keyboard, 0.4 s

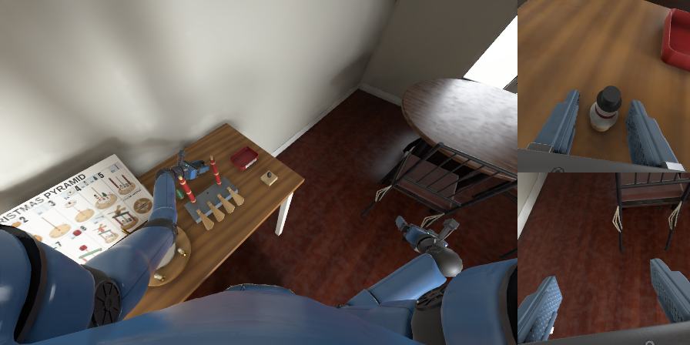R 584 713 260, 38 65 66, 87 0 -50, 94. L -289 794 612, 46 56 70, 84 0 -55, 50. Base. Head 3 54. Camera 826, 0 81 58, 100 0 0

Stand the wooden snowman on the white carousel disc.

L> d1 f3 w2 x40
